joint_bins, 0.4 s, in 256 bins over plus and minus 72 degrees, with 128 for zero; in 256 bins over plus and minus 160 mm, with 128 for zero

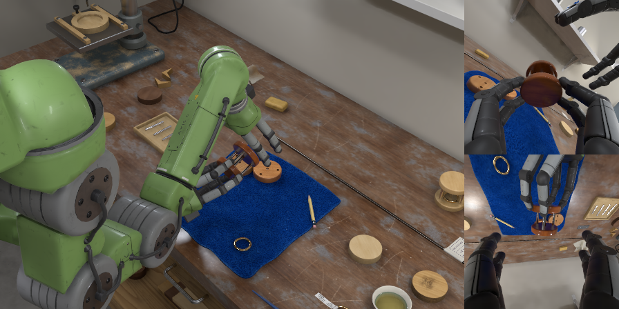R joints -20 -8 67 66 141 123 62, 567 -4 219, 40 21 -89, -16 97 16, 126, tips 18 -74 147, 18 74 147, -18 74 147, -18 -74 147. L joints -34 -12 3 84 37 43 71, 542 22 119, 97 -12 19, -21 -75 62, 53, tips 19 34 146, 18 -35 146, -18 -36 146, -18 35 146. Torso joints 833. Camera -135 -772 1040, 50 58 -64, 75 -66 0

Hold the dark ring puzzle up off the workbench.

125 130 125 127 128 125 133 255 128 128 128 128 128 128 128 128 128 128 128 128 129 131 125 125 116 136 144 77 128 128 128 128 128 128 128 128 128 128 128 128 128
